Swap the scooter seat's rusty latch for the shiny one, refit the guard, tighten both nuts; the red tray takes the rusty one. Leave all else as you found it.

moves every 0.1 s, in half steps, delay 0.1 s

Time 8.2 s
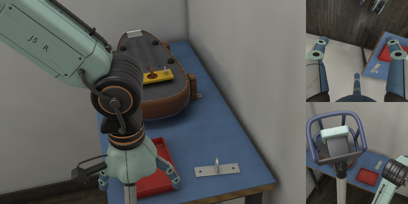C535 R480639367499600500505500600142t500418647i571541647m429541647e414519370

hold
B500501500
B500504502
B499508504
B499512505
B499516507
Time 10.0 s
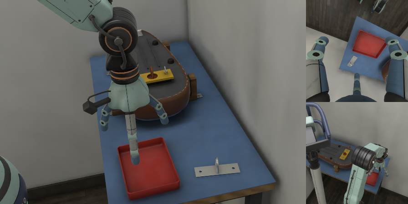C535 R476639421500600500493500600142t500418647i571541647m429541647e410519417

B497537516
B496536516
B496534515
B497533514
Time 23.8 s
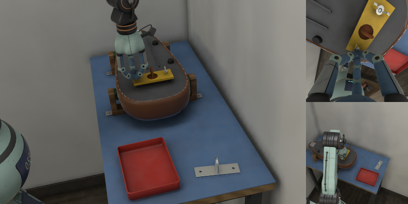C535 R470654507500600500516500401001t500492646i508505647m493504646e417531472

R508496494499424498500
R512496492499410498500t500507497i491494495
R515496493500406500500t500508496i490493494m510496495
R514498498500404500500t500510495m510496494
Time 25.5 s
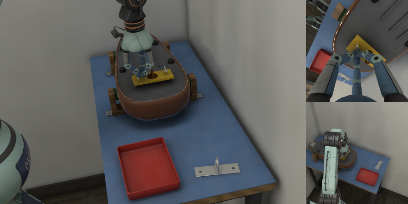C535 R476652507501600500593499537000t500492647i507504647m494503646e420532472

R531490444500506500500
R540504429500508500500
R531530444500506500500
R517552470498504501500
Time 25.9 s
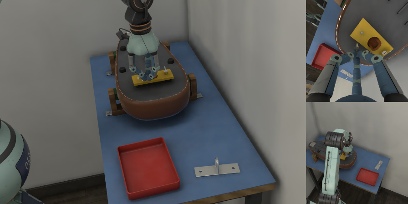C535 R482651496501600501594499534000t500492647i507504647m494503646e422532468

R505548491
R502532499t500507496i493493495m506497496
R500514500t500502499i498497499m502499499
Rt500499500i501501500m499501500
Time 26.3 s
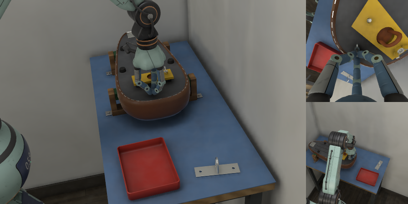C535 R485660493500600500595500532000t500492647i507504647m494503646e427536469

Rt500497500i503502500m497502500
Rt500495500i504502500m496502500
R500502500t500490499i509504499m492505500
Rt500493500i506503500
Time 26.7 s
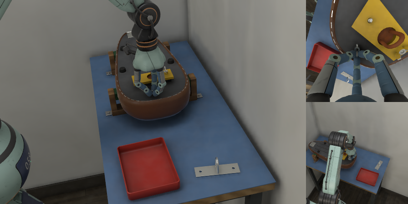C535 R484661492500600500595500532006t500488647i510506647m491505646e427537469

R500500500i504502500
hold
hold
hold
R500484500
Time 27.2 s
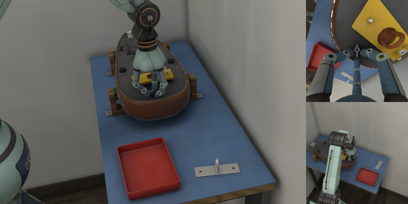C535 R484661492500600500595500532021t500481647i516509647m485509646e427537469

R500470500
R500470500
R500478500t500495500i505503500m495503501
R500476500t500488500i510506500m489506501
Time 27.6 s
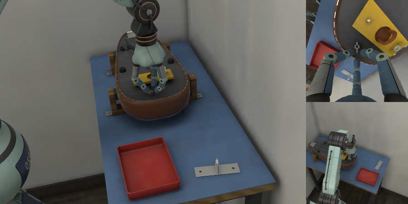C535 R484656492501600500595500532021t500481647i516509647m484509646e425534468

R501468502500504500500m490506500
R506458513500520500500
R514454526501540502500
R527468543501564502500
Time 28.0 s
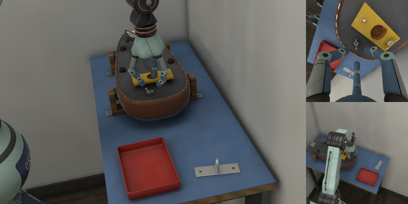C535 R485648494500600500598500522044t500470647i525515647m474515647e422532467

R534488555500584500500
R537500560500590500500
R534500555502586499500
R527500543502568499500
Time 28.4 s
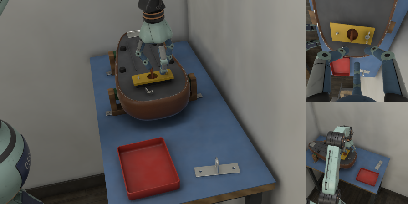C535 R493645506500600500593500463045t500469647i526515647m474515647e427538473

R518500529502546499500
R507500515500522500500
hold
R500500500
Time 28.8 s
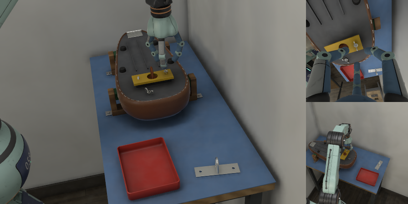C535 R496645511500600500578500438045t500469647i526515647m474515647e429540475

R502500499502500499500
hold
hold
hold
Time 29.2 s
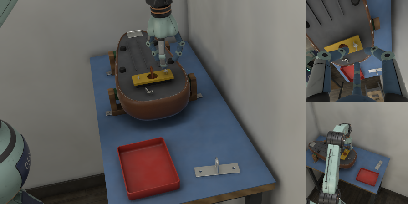C535 R496645511500600501578500438045t500469647i526515647m473515647e429540475

R501510493
R504522485498500501500
R504534485
R503540492
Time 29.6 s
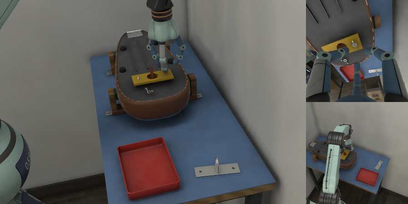C535 R496648509500600500578500438045t500469647i526515647m473515647e429541475

R503536496
R503526496
R511514486
R523504474
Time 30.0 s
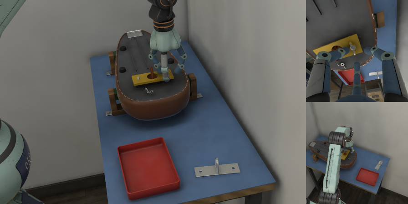C535 R497655508500600500578500438045t500469647i526515647m473515647e432544476

R534500484
R538500502
R533500524t500502499
R520498539
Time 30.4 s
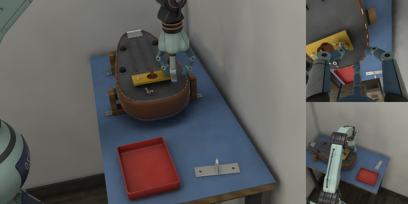C535 R505655507500600500578500438045t500468647i526515647m473515647e437548476

R498500543t500502499
R476502538
R462500518t500498501
R457500498t500497502
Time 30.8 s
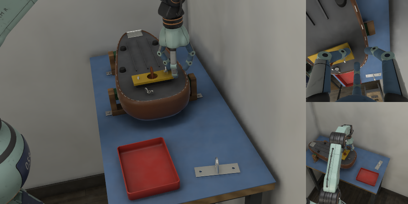C535 R501655513500600500578500438043t500473645i526515647m473515647e435548479

R465500477t500496502
R480500463
R506498460
R524498467
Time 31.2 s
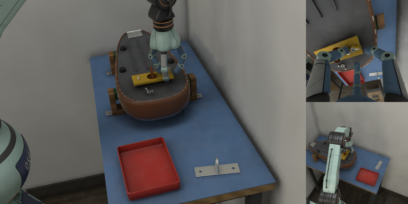C535 R497655508500600500578500438046t500468648i526515647m473515647e432544476

R536500483
R541500503t500503499
R533500524t500505498
R522500543
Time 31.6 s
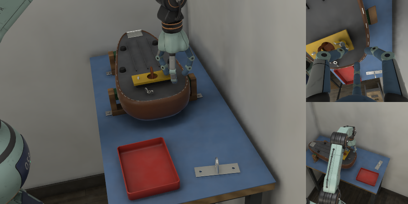C535 R504655506500600500579500438046t500468647i526515647m473515647e436548476

R499500545t500503499
R477500537
R461500516t500497501
R456502496
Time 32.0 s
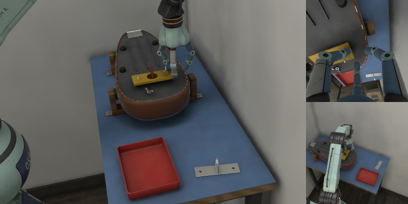C535 R501655513500600500578500438042t500474645i526515647m473515647e435548478

R467500476t500495502
R484500461
R507500459t500497501
R524498467
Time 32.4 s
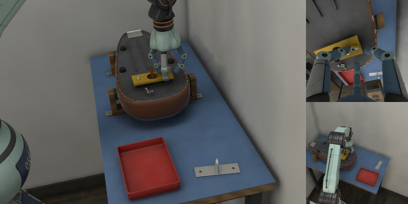C535 R498655507500600500578500438047t500467648i526515647m473515647e433544475

R537498485t500502499
R540500506t500504499
R532500527t500505499
R520500544t500505499
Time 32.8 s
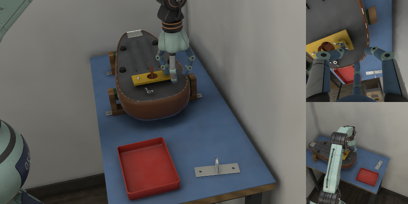C535 R504655507500600500579500438046t500468647i526515647m473515647e436548476

R496500544t500503499
R475502536
R461500516
R458500495t500496501
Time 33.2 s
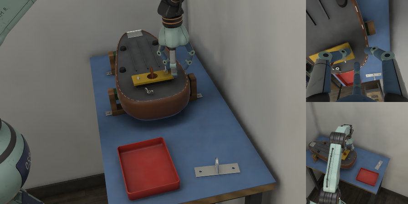C535 R501655513500600500578500438042t500474645i526515647m473515647e435547478

R468500475t500495501
R484500461t500495501
R507500459t500497501
R527498468
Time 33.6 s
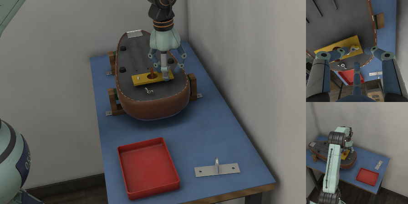C535 R497655508500600500578500438046t500467647i526515647m473515647e432544476

R538500487t500502500
R541500507t500504499
R532500527t500505499
R521498545t500505499
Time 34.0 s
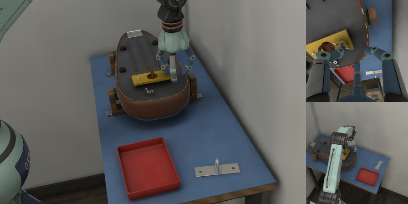C535 R504654506500600500579500438046t500468647i526515647m473515647e436547475

R494500545
R472502535
R460500514t500497501
R459500493t500496501
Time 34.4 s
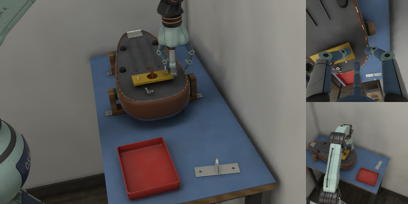C535 R502654514500600500578500438042t500474646i526515647m473515647e436549478

R469500472t500496501
R486500460t500496501
R508500461
R523500469
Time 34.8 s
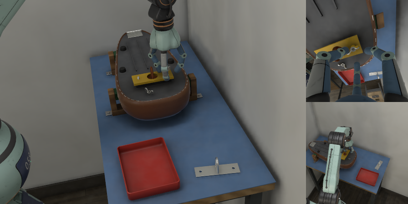C535 R498654507500600500578500438046t500467647i526515647m473515647e432543475

R506500495
R484498518t500503499
R474496525t500503499
R479496521
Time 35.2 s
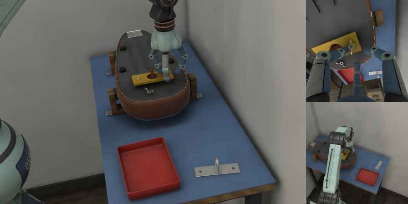C535 R496654508500600500578500438045t500469647i526515647m473515647e432543476

R487500510
hold
hold
hold
Rt500511500i490494500m510494500
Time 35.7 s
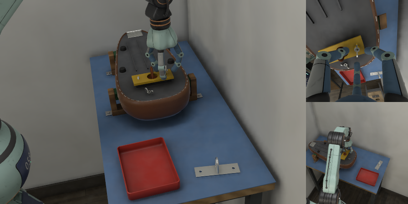C535 R495654510500600500578500438045t500470646i526515647m473515647e431542476

hold
Rt500503500i498499499m502499499
Rt500504498i493496497m506496497
Rt500503500i498499500m503498500
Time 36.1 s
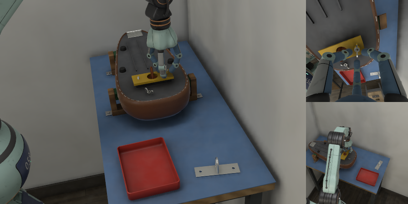C535 R495654510500600500578500438028t500478646i519511646m480511646e431542476

Rt500503499i496497499m504498499
Rt500504499i494496498m506497498
Rt500501501i500500501m500500501
Rt500501500i499500500m501500500
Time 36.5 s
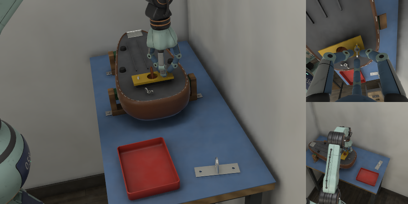C535 R495654510500600500578500438016t500483645i513507645m486508644e431542476

Rt500498501i502502501m497502502
Rt500499501i502501501m499501501
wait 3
R500500500500504500500
R498500501500506500500t500506500i496498500m504497500
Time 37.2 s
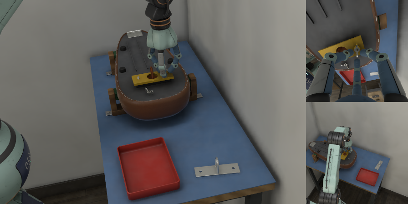C535 R495654510500600500578500437020t500481647i515509647m484509646e431542476

R498500501500504500500
Rt500506500i495497500m504497500
Rt500506500i495497500m504498500
Rt500506500i495497500m504498500
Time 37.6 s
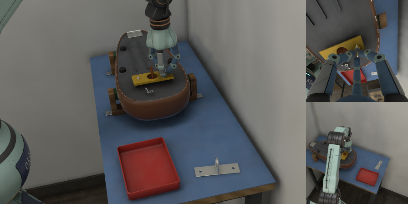C535 R494654510500600500576500436008t500489647i510506647m489506647e431542476

Rt500506500i495497500m505498500
R500500500500494500500t500501499i500500499m505497500
R504498500500462500500i500500499m505497500
R511498499500426500500t500505498i495496497m502498498
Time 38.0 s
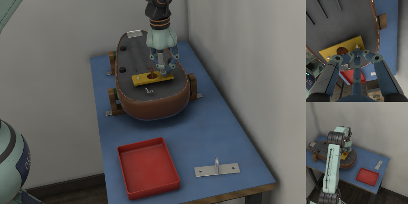C535 R495654510500600500583500445003t500491647i509506647m493504648e431542476

R514498502500406500500t500509497i490494496m506497496
R513498505500404500500t500513494i487492493m510496493
R514498507500404500500m511495493
R512500508500410500500i488491492
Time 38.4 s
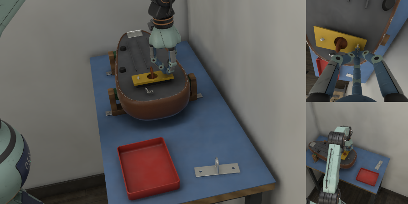C535 R497653510500600500600500502000t500493647i507505647m494504646e432544476

R507498506500442500500m509495494
R502494504
hold
Rt500508496i491493494m505497497
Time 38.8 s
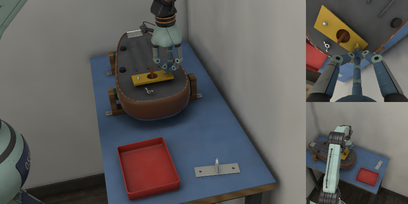C535 R498653511500600500593500536000t500493647i507505647m495504646e433545477

Ri491492494
hold
R499500498500496500500
R498492492500476500500
